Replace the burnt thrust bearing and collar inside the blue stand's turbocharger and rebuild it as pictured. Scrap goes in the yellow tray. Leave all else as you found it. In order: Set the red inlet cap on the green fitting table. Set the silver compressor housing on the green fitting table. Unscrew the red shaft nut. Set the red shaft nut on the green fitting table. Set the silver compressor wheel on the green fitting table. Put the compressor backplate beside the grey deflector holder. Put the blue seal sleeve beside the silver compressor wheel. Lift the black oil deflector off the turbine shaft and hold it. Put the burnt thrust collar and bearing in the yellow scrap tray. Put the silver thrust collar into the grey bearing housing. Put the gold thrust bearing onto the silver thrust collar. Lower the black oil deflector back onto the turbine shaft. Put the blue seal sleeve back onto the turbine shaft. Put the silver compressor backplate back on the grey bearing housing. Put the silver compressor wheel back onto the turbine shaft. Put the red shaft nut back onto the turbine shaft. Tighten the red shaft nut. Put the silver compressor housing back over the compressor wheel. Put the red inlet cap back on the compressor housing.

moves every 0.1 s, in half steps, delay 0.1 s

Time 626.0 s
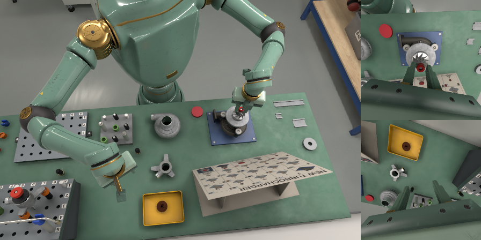C566 R453697282500600500419500442058e393661318 L561712352500600500600500493026e590673417

L498498501500388500500
L501498502500386500500
L501498502500386500500
L501498502500388500500e504474500
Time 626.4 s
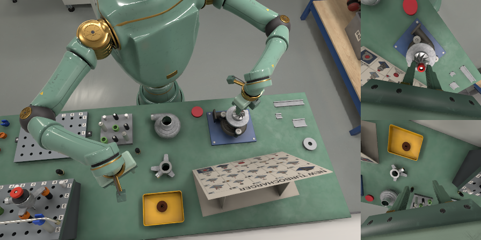C566 R453697282500600500419500442058e393661318 L561712352500600500572500569026e592665417

L500498500500386500500
L498498501500386500500
L498498501502388499500
L498498501502388499500
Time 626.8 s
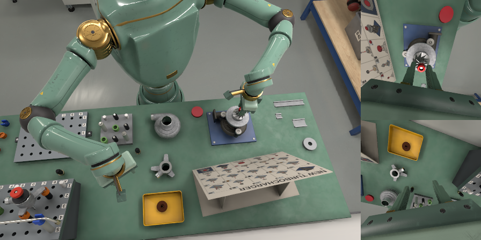C566 R453697282500600500419500442058e393661318 L561712352500600500487500599026e593657417

L500498500500386500500
L501498502500386500500
L501498502500388500500
L498498501500388500500
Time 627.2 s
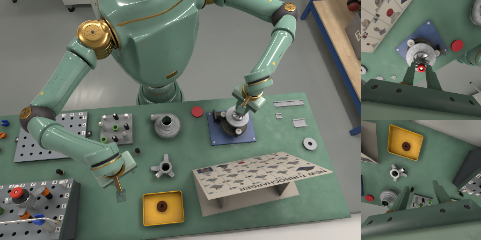C566 R453697282500600500419500442058e393661318 L561712352500600500424500564026e593652417

L498498501500388500500
L498500501502386499500
L500500500502386499500
L500498500500386500500
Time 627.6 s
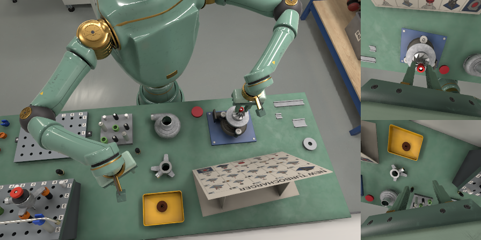C566 R453697282500600500419500442058e393661318 L561712352500600500401500487026e592645416

L501498502499388498500
L499498503499386498500
L498498501500386500500
L500498500500396500500e492478497
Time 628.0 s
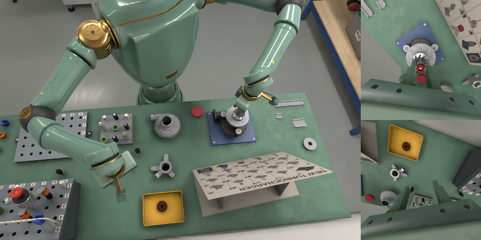C566 R453697282500600500419500442058e393661318 L561712352500600500444500417026e590638415

L500498500500434500500
hold
hold
L501500502500500500482
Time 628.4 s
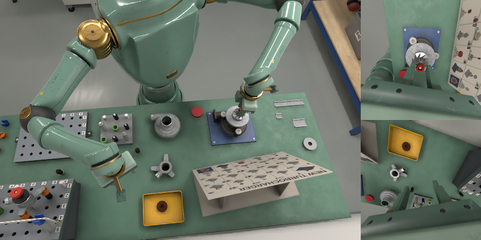C566 R453697282500600500419500442058e393661318 L561712352500600500491500400026e589635415

hold
hold
hold
L500500500500508500500
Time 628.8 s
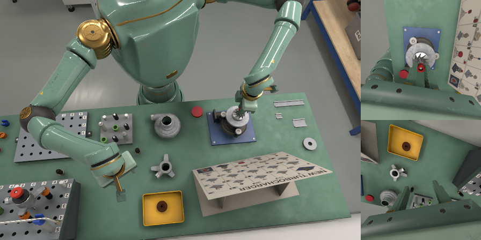C566 R453697282500600500419500442058e393661318 L561712352500600500491500400018e589635415

L500500500500548500500
L498500501500590500500
L499500503500610500500
L501500502500612500500
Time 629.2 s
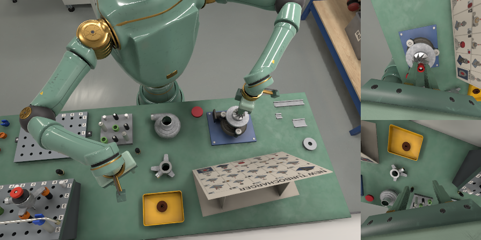C566 R453697282500600500419500442058e393661318 L561712352500600500459500409018e590638415

L500500500500612500500
L500500500500614500500
L500500500500614500500
L500500500501614502500
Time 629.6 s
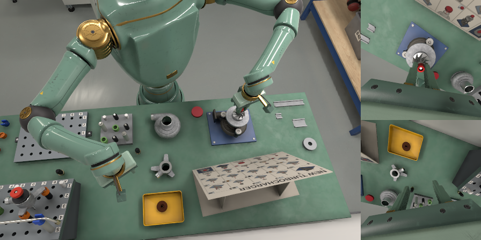C566 R453697282500600500419500442058e393661318 L561712352500600500405500469018e592645416

L500500500501614502500
L501500502498612501500
L499500503498612501500
L498500501500614500500
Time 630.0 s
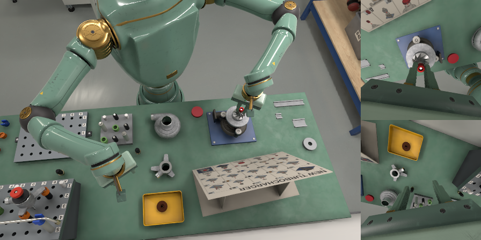C566 R453697282500600500419500442058e393661318 L561712352500600500413500550018e593652417

L500500500500614500500
L500500500500614500500
L500500500500614500500
L498500501500614500500
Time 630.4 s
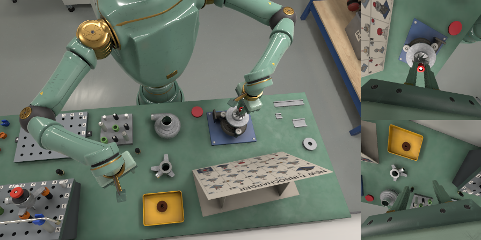C566 R453697282500600500419500442058e393661318 L561712352500600500479500598018e593658417

L499500503500614500500
L501500502501612502500
L500500500501612502500
L500500500500614500500
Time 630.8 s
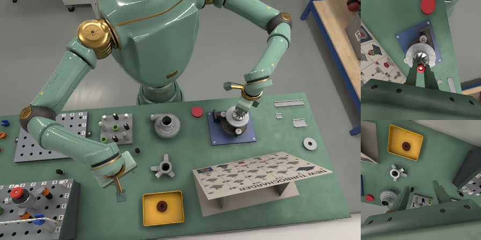C566 R453697282500600500419500442058e393661318 L561712352500600500559500581018e592664417

L498500501498614501500
L498500501498612501500e489538500
L500500500500612500500
L500500500500614500500
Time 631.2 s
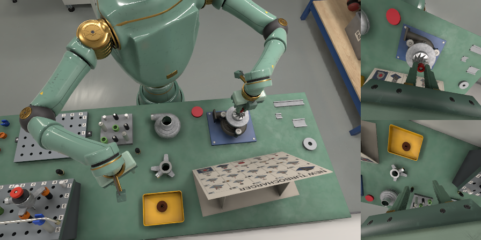C566 R453697282500600500419500442058e393661318 L561712352500600500599500510018e590671417

L501500502501614502500
L499500503500604500500
L498500501500568500500
hold
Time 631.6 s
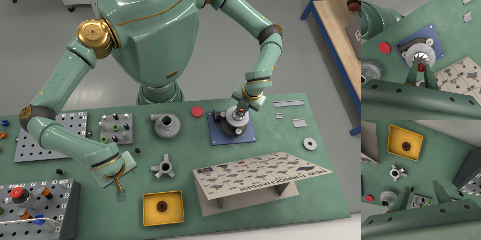C566 R453697282500600500419500442058e393661318 L561712352500600500576500435018e588677416

hold
hold
L501500502500500500510
L501500502500500500508
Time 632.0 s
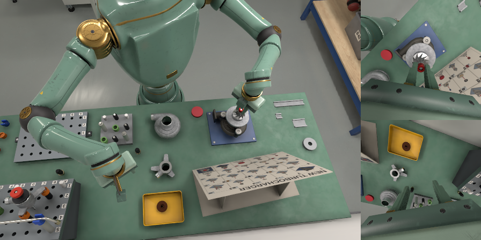C566 R453697282500600500419500442058e393661318 L561712352501600500568500427018e588678416

hold
hold
L498498501500474500500e500500500
L498498501500430500500
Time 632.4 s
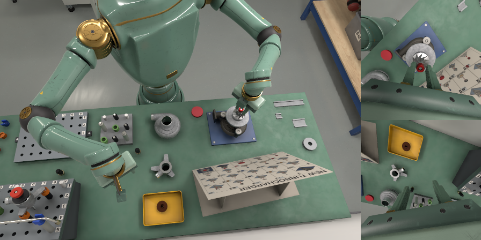C566 R453697282500600500419500442058e393661318 L561713352500600500569500428026e588678416

L500500500500400500500
L502500499500388500500
L501498502500386500500
L499498503499386498500
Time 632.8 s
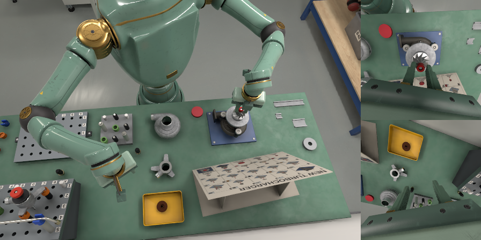C566 R453697282500600500419500442058e393661318 L561713352500600500600500492026e590673416

L498498501499386498500e509474501
L500498500500388500500
L500498500500388500500
L501498502500388500500
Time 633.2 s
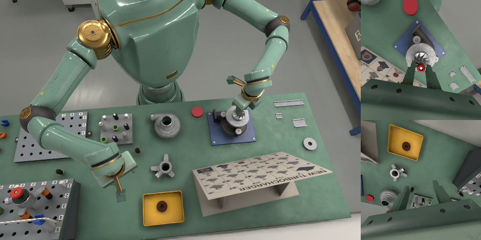C566 R453697282500600500418500442058e393661318 L561713352500600500572500569026e592667417

L499498503500386500500
L498498501500388500500
L500498500500388500500
L500498500502386499500
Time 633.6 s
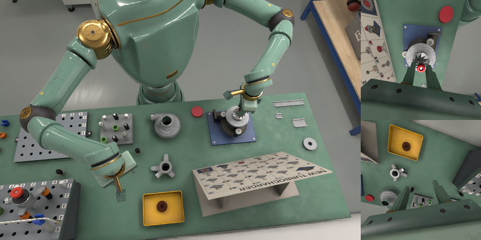C566 R453697282500600500419500442058e393661318 L561713352500600500497500600026e593660417

L501498502502388499500
L498498501500386500500
L498498501500386500500e500478500
L498500501500386500500
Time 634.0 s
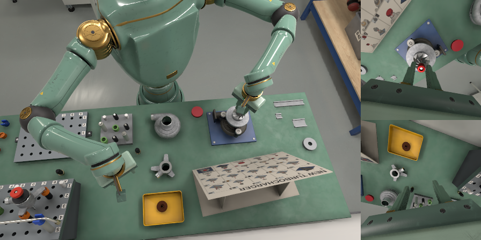C566 R453697282500600500419500442058e393661318 L561713352500600500424500565026e593653417

L501500502500388500500
L501498502500388500500
L500498500502386499500
L498498501502386499500
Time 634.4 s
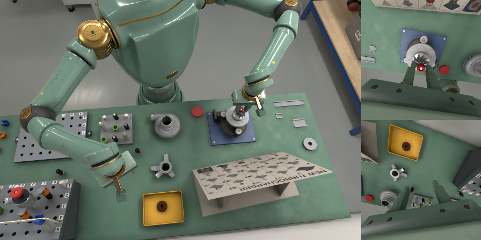C566 R453697282500600500419500442058e393661318 L561713352500600500401500487026e593647417

L498498501500388500500
L501498502500388500500
L501498502500386500500
L498498501499386498500
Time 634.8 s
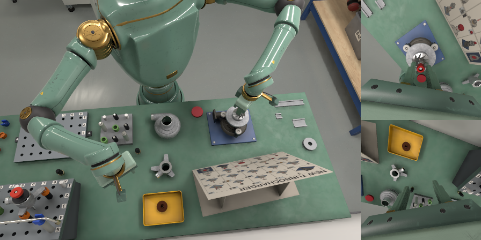C566 R453697282500600500419500442058e393661318 L561713352500600500444500417026e591640416

L498498501499412498500
L500498500500456500500
hold
hold
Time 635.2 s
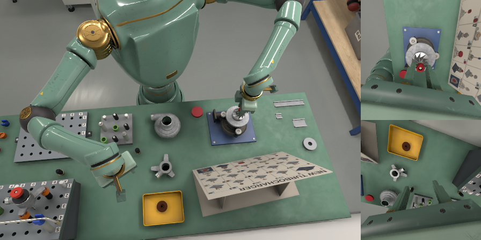C566 R453697282500600500419500442058e393661318 L561713352500600500491500400026e589635415

L500500500500500500482
hold
hold
hold
L499500503500526500500
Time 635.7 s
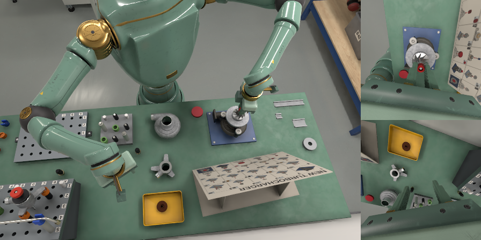C566 R453697282500600500419500442058e393661318 L561713352500600500492500400018e589635415

L499500503500570500500
L499500503500602500500
L501500502500612500500
L500500500501614502500
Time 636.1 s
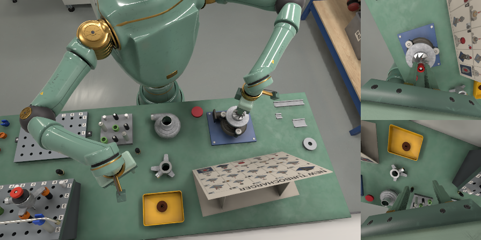C566 R453697282500600500419500442058e393661318 L561713352500600500450500413018e591639415

L500500500501614502500
L500500500500614500500
L498500501500612500500
L501500502500612500500
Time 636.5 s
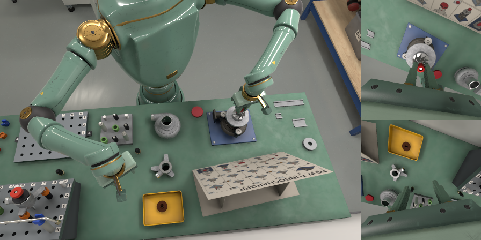C566 R453697282500600500419500442058e393661318 L561713352500600500402500480018e592646416

L501500502498614501500
L501500502498614501500
L500500500500614500500
L500500500500612500500
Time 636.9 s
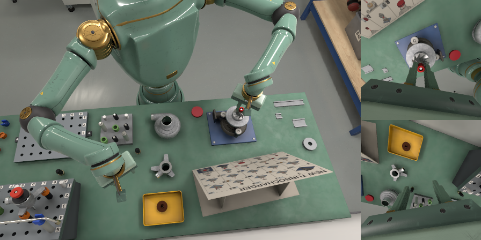C566 R453697282500600500419500442058e393661318 L561713352500600500419500559018e593653417

L498500501500612500500
L498500501500614500500
L500500500500612500500
L501500502500614500500
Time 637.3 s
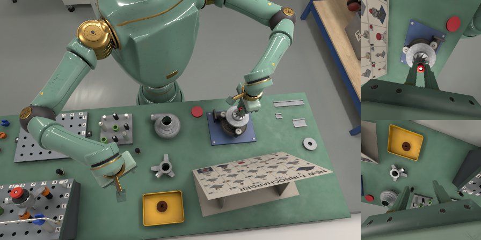C566 R453697282500600500419500442058e393661318 L561713352500600500490500599018e593659417

L501500502500614500500
L500500500501614502500
L500500500501612502500
L500500500500612500500
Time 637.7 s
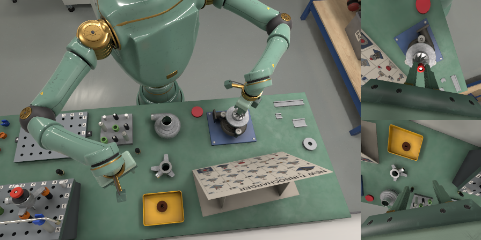C566 R453697282500600500419500442058e393661318 L561713352500600500567500574018e592665417

L498500501498614501500e489538500
L498500501498614501500
L498500501498614501500
L498500501500612500500
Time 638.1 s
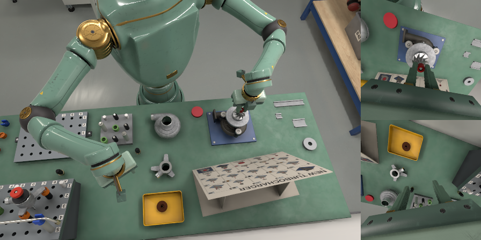C566 R453697282500600500419500442058e393661318 L561713352500600500599500489018e590674417

L500500500501614502500
L500500500501590502500
L501500502500542500500
hold
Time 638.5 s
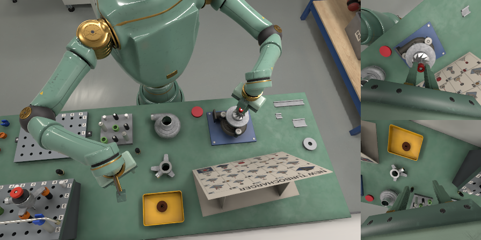C566 R453697282500600500419500442058e393661318 L561713352500600500571500430018e588677416

L498500501500500500500
hold
L500500500500500500510
L500500500500500500508
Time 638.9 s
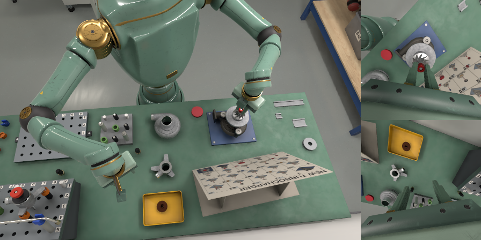C566 R453697282500600500419500442058e393661318 L561713352500600500568500427018e588678416

hold
hold
L499498503500476500500e501500502
L499500503500430500500
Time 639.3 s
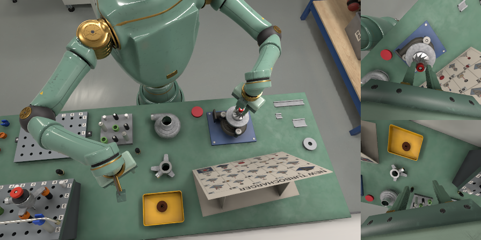C566 R453697282500600500419500442058e393661318 L561713352500600500568500427026e588678416

L501500502500398500500
L500498500500388500500
L500498500500386500500
L501498502500386500500e509472501
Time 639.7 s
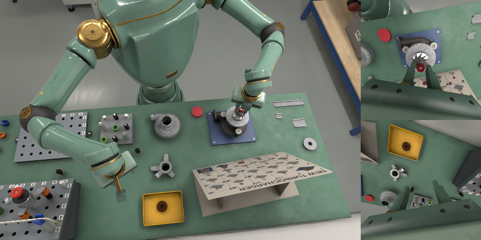C566 R453697282500600500419500442058e393661318 L561713352500600500598500482026e590673417

L501498502499386498500
L498498501499388498500
L498498501500388500500
L500498500500386500500
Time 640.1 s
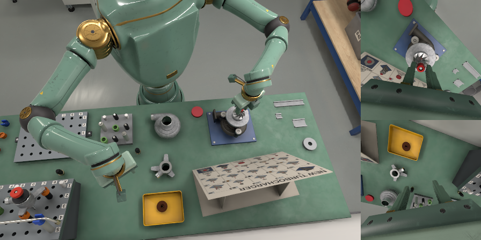C566 R453697282500600500419500442058e393661318 L561713352501600500579500561026e592666417

L501498502500386500500
L501498502500386500500
L500498500500388500500
L500498500500388500500
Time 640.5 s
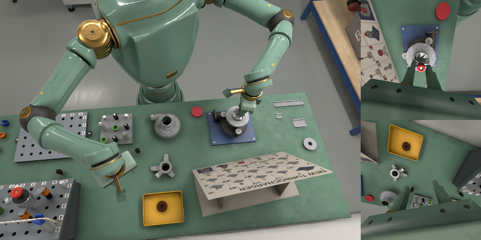C566 R453697282500600500419500442058e393661318 L561713352500600500507500600026e593659417

L498500501500386500500
L498500501500386500500
L498498501502388499500e499478498
L499498503502388499500
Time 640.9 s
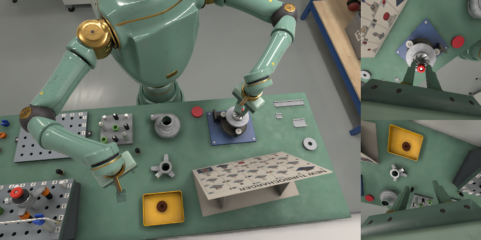C566 R453697282500600500419500442058e393661318 L561713352500600500430500572026e593653417

L501498502500388500500
L500498500500388500500
L500498500500386500500
L498498501500386500500
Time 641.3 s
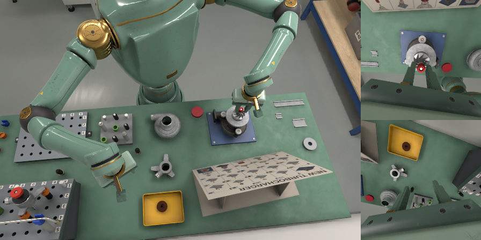C566 R453697282500600500419500442058e393661318 L561713352500600500400500497026e592647416

L499498503500388500500
L501498502500388500500
L500498500500386500500
L498500501500388500500
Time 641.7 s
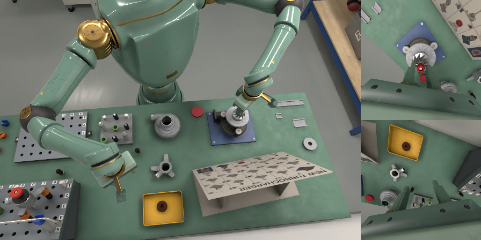C566 R453697282500600500419500442058e393661318 L561713352500600500435500424026e591640416

L498500501500388500500
L500498500500388500500
L500498500500412500500
L501498502500456500500
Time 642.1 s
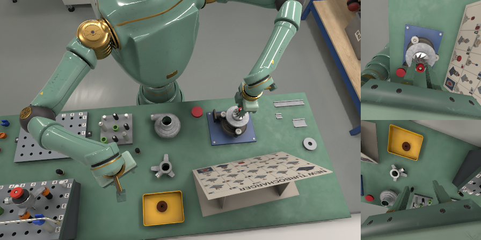C566 R453697282500600500419500442058e393661318 L561713352500600500513500401026e589633414

hold
hold
L498500501500502500482
hold
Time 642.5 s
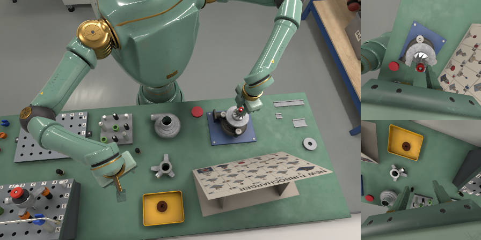C566 R453697282500600500419500442058e393661318 L561713352500600500533500405026e588632414

hold
L500500500500500500500
L500500500500524500500
L500500500500570500500
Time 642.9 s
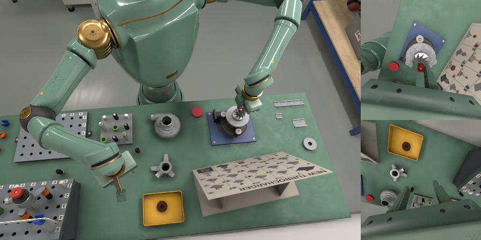C566 R453697282500600500419500442058e393661318 L561713352500600500530500405018e588632414

L500500500500602500500
L501500502500612500500
L501500502498612501500
L501500502498614501500
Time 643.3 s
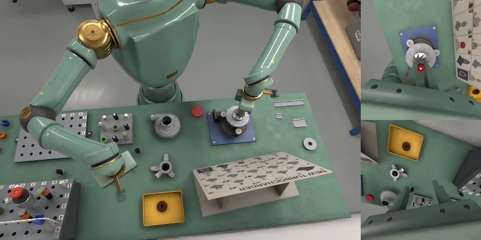C566 R453697282500600500419500442058e393661318 L561713352500600500459500409018e590637415

L500500500500614500500
L500500500500612500500
L500500500500614500500
L500500500500614500500
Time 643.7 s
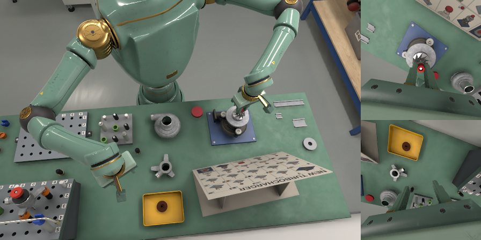C566 R453697282500600500419500442058e393661318 L561713352500600500405500469018e592644416

L500500500500612500500
L501500502498612501500
L499500503498614501500
L498500501500614500500
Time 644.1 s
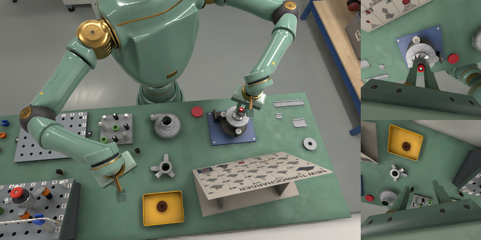C566 R453697282500600500419500442058e393661318 L561713352500600500413500550018e593651417

L500500500500614500500
L500500500500614500500
L500500500500614500500
L498500501500614500500
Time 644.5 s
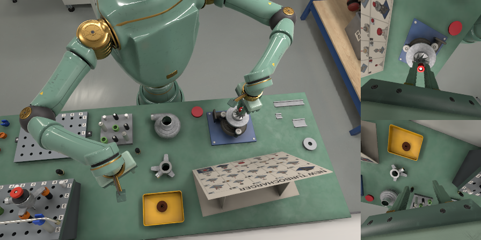C566 R453697282500600500419500442058e393661318 L561713352500600500480500598018e593657417

L498500501500612500500
L499500503500614500500
L501500502501614502500
L501500502501614502500
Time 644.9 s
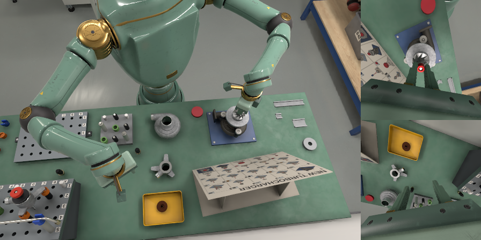C566 R453697282500600500419500442058e393661318 L561713352501600500559500581018e592663417

L500500500500614500500
L500500500500614500500
L498500501500614500500e488538498
L498500501499614503500
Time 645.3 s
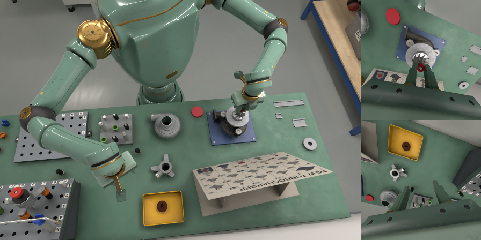C566 R453697282500600500419500442058e393661318 L561713352500600500599500511018e591669417

L499500503501616502500
L501500502500614500500
L500502500500588500500
L500502500500546500500
